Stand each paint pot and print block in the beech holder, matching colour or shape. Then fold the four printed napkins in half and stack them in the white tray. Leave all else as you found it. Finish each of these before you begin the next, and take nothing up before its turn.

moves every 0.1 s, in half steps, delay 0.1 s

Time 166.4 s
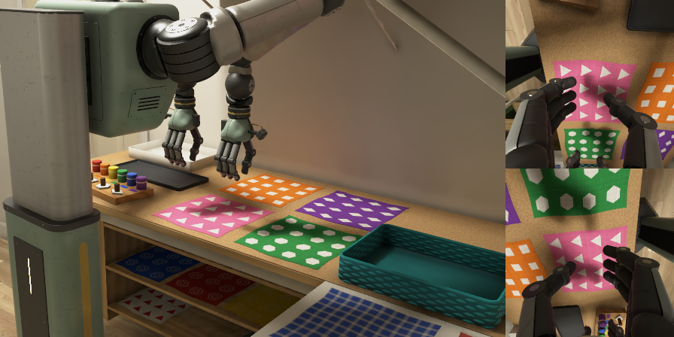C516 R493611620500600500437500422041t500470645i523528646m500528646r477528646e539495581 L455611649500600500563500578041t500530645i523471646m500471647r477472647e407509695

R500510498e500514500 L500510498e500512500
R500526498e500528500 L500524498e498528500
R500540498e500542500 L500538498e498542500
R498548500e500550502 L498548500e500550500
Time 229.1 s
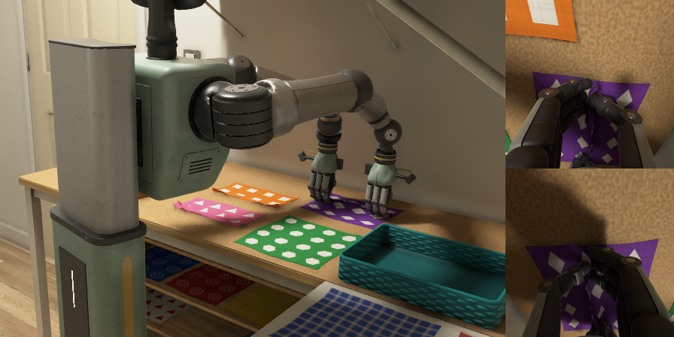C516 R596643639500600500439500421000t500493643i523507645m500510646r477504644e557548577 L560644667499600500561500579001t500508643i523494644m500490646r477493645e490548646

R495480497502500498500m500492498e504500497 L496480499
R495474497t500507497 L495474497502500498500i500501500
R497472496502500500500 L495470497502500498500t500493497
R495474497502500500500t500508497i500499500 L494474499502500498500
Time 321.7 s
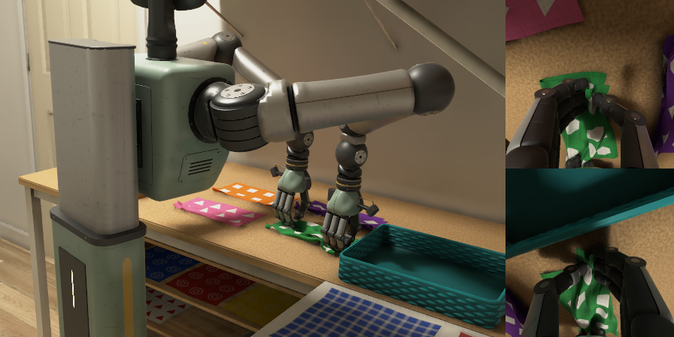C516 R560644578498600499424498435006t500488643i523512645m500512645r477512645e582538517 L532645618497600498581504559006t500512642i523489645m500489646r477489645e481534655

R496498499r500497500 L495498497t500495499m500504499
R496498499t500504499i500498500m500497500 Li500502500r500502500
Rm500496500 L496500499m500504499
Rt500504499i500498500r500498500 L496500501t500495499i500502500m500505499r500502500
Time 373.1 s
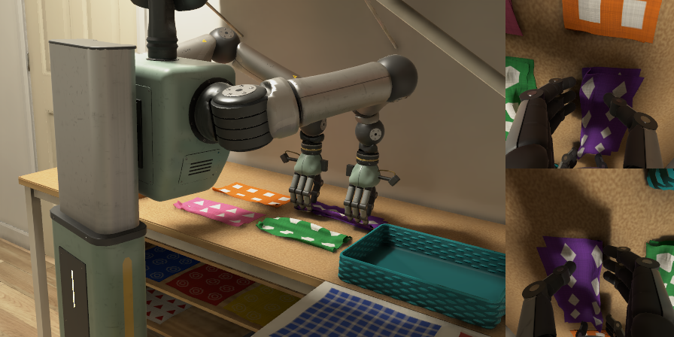C516 R580639620501600501441501419041t500469645i523529646m500528646r477528646e574538551 L546640645501600501559499581042t500531645i523471647m500471646r477471647e480531656

R510508517 L512508516
R510506517500500500500 L513506518
R510506515498500502500 L510504517498500500500
R508504513 L508504515498500502500
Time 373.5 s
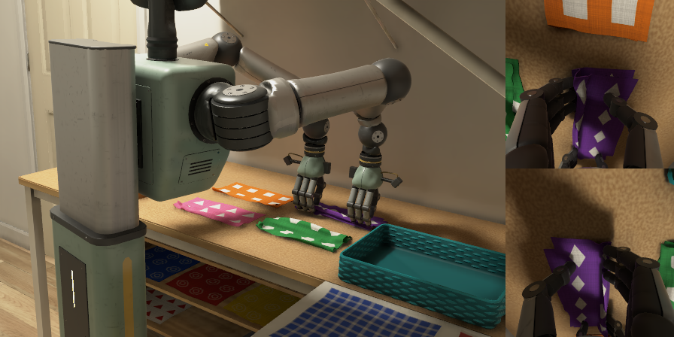C516 R583641624500600500441500419041t500469645i523529646m500528646r477528646e572540556 L548643649500600500559500581042t500531645i523471647m500471646r477471647e481534655

R506504511 L506504511
R503504508500500500500 L503504506500500500500r500501500
hold
R498500500 L498498500
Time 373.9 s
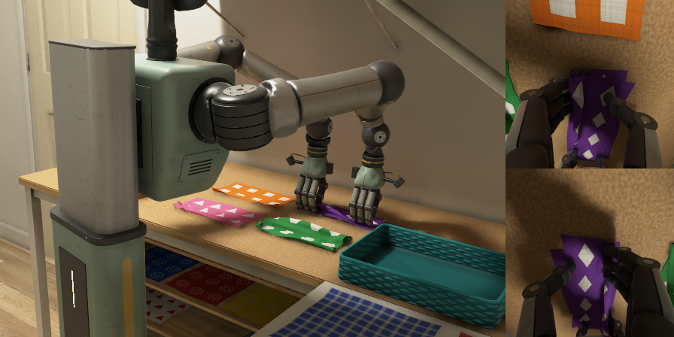C516 R584642626499600499441499419041t500469645i523530646m500528646r477529646e570542559 L550644651499600499559501581042t500531645i523471647m500471646r477470647e483536654

hold
L498498500
hold
hold
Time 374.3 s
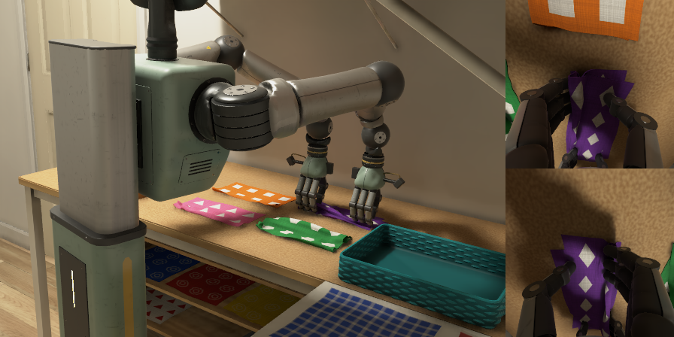C516 R585643627499600499441499419041t500469645i523529646m500528646r477529646e570542559 L550644651499600499559501581042t500531645i523471647m500471646r477471647e483536654

hold
R498500498i500499501 L498500498
R498502498 L498502498
L498502500
R498504498m500501500 L498502500
Ri500501500r500501500 Le502514502
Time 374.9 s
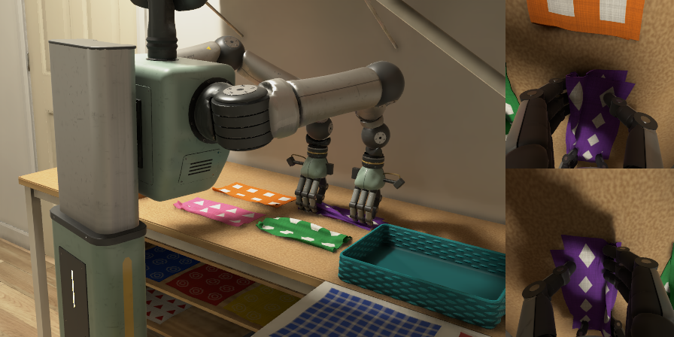C516 R585643627499600499441499419041t500469645i523528647m500528646r477529646e570542560 L550644651499600499559501581042t500530645i523471647m500471646r477471647e483536654

R498504498 L498502500
hold
Ri500501500r500501501 Lt500501501
Rm500502501
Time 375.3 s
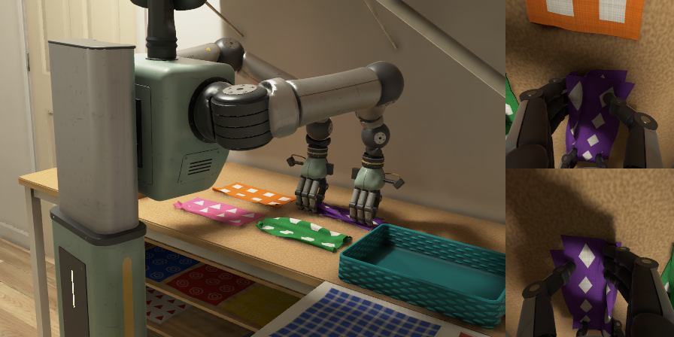C516 R584643627499600499441499419041t500469645i523528647m500528646r477530647e570542560 L550644651499600499559501581042t500530645i523471647m500471647r477471647e483538654

hold
Lt500502501
Ri500502500
hold
Rr500499500 Li500501500
Lt500503501
R498504498498498502500 L498502498498500502500
R498502498496498503500 L498502500496500503500
R498502498496500503500r500500499 L498502500496500503500
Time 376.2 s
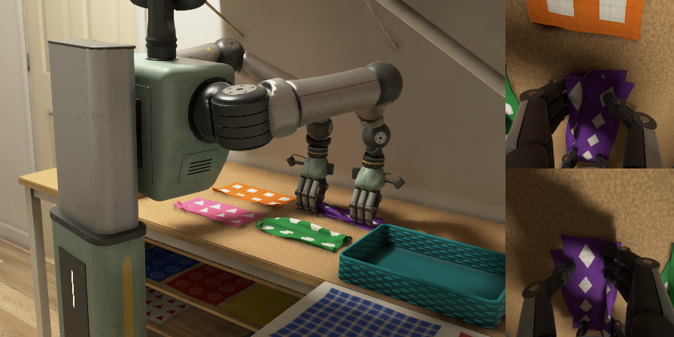C516 R585643627498600498441497419042t500469645i523529647m500529647r477529647e569542560 L550644651499600499559502581042t500530645i523471647m500471647r477471647e483538654

R498502498496500503500 Lt500503500
R498502498i500500501
Ri500499500m500499500
Rt500499500i500499500
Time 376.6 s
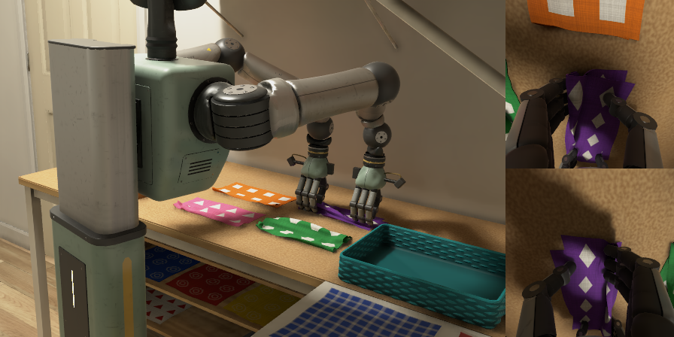C516 R585643627497600497441496419042t500470645i523529647m500530647r477529646e568543562 L550644651498600498559503581042t500530645i523471647m500471647r477471647e483538654

hold
Rt500497501i500502500m500501500r500502501 Lt500505501i500498500m500498500r500498500
R495502497t500493501i500505500m500505500r500506501 L495502497t500510501i500494500m500495500r500495500
R493502493t500488500i500508499m500508499r500509500 L493502495t500515500i500491500m500492500r500491500
R493502493500500500500t500483500i500511500m500511500r500511500 Lt500519500i500489500m500490500r500489500
R495502495t500479499i500513500m500512500r500512500 L495502497t500522499i500489500m500488500r500489500
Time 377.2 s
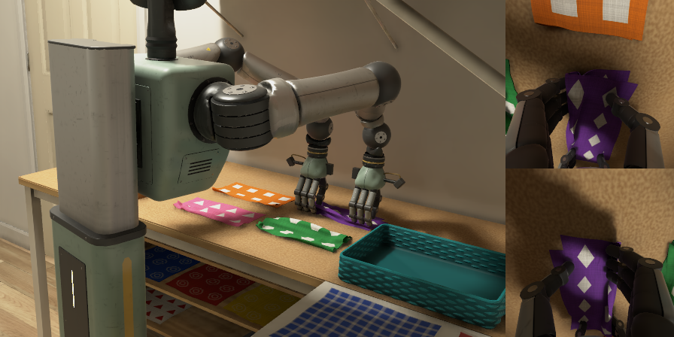C516 R584643626497600497441496419052t500465645i523534646m500534647r477535647e569542561 L550644651498600498559503581054t500536645i523465647m500465647r477465647e483538654

R495504493t500478499i500516500m500515500r500515500 L495500495t500523498i500489500m500489500r500489500
R495504491500500498500t500490499i500515499m500513499r500514499 L493500497t500520498
R493502491t500499500i500513499m500511499r500512499 L493500497t500514498
R492502489t500504500i500509499r500510499 L495498495t500508499
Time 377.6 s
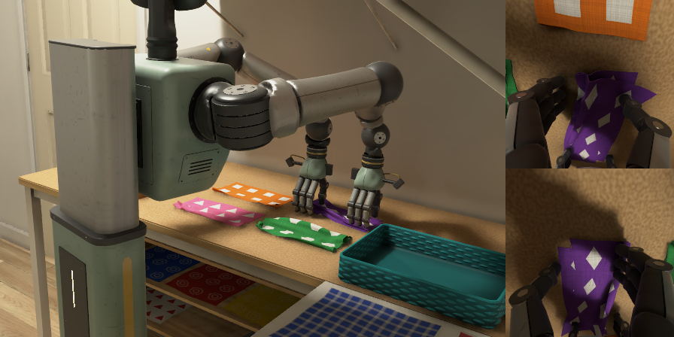C516 R584643625498600497441496419085t500446644i523548646m500548646r477546646e570542560 L549644650498600498559503581085t500557644i523453647m500454647r477453647e483537655

R495502491502500500500t500504501i500506500r500508500 L495498493t500503500
R495500491i500503500 L493498493t500499501
R493500491502500498500i500500501m500500501 L493500495t500495501
R493502491t500501500i500499501m500498501r500503500 L493500495t500493502
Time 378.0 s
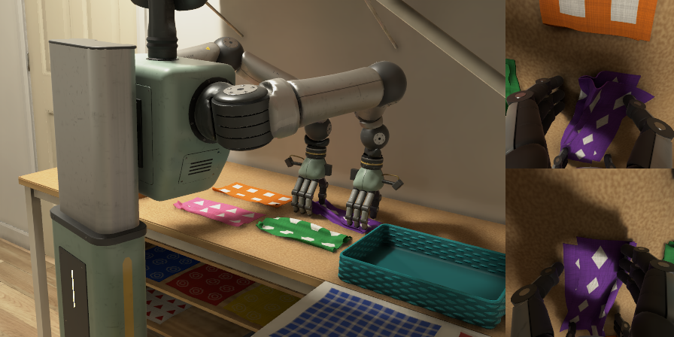C516 R583643624498600498441497419086t500450645i523554646m500553646r477551646e571542558 L548644649498600498559503581090t500561643i523453647m500453647r477452647e482537655

R493502491i500498501m500497501r500502500 L493498495t500492502
R495502491i500498500m500497500r500502500 L495498495t500491501
Ri500498500m500497500r500501500 Lt500491501
Ri500498500m500497500 L497500496t500492501
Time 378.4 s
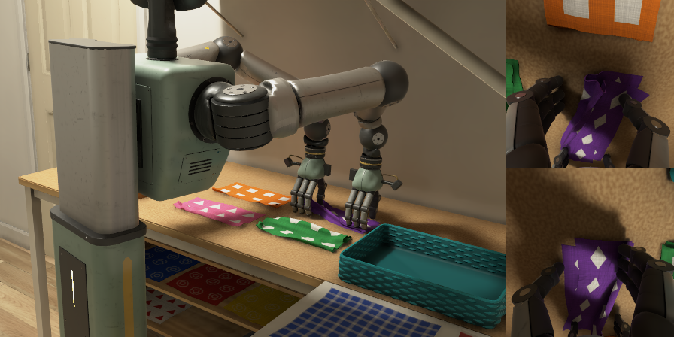C516 R582643623498600498441498419082t500451645i523550646m500550646r477550646e571541557 L548644648498600498559503581083t500554645i523453647m500453647r477452647e482537655

Rr500501500 Lt500493500
Rm500497500 Lt500494500
Ri500499500r500501500 Lt500495500
Lt500496500
Rr500501501 Lt500497500
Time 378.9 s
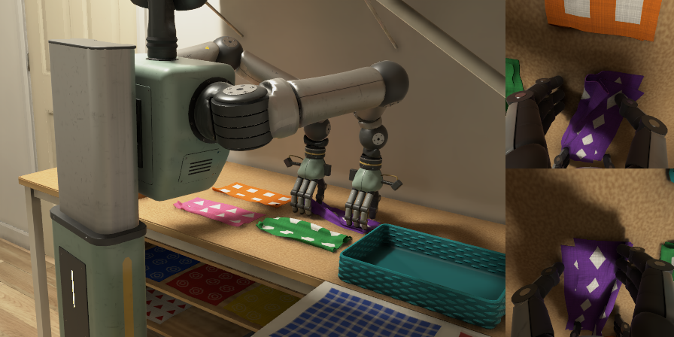C516 R582643623498600498441497419079t500451645i523548646m500547646r477549646e572541557 L548644648498600498559503581077t500548645i523453647m500453647r477452647e482537655

Ri500499501r500500501
R498500498502500498500m500499501 L496498499t500498500
R498486498504500497500 L498484500502500498500t500499500
R498470498505500495500 L498468500505500495500
R500458498507500495500m500501500 L498458500507500495500t500502500
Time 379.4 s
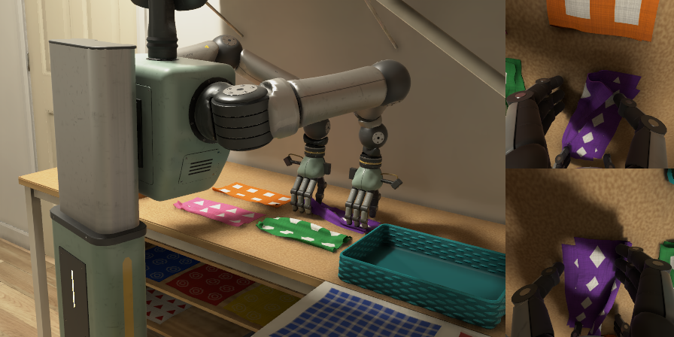C516 R582641623499600500441499419078t500451645i523547647m500547647r477549647e572541555 L548642648499600499559501581076t500547645i523453647m500453647r477452647e481536656

R498458500505498495500i500500499r500499499 L498460500507500495500
R498474500504500497500 L498474500
Lt500502500
L498500500500500500500
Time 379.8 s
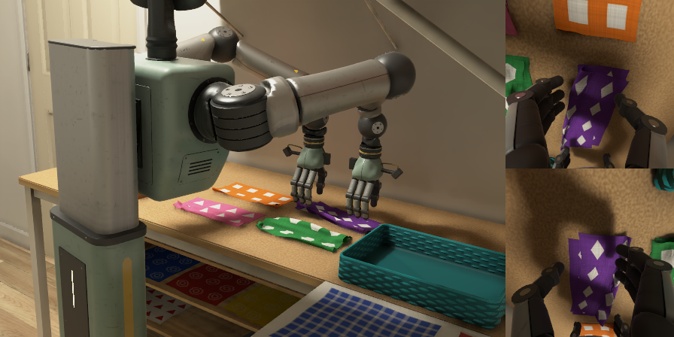C516 R582635623502600503441504419079t500451645i523547647m500548647r477548646e573536551 L548635648502600503559496581077t500548645i523453647m500453647r477452647e479530656

hold
hold
R502496500502502500500t500503500i500497500m500498499r500496500 L505496507501502496500t500497500i500503500m500503500r500502500
R508494503506502499500t500506500i500493500m500495499r500493500 L514494516501502494500t500494500i500506500m500506500r500506500
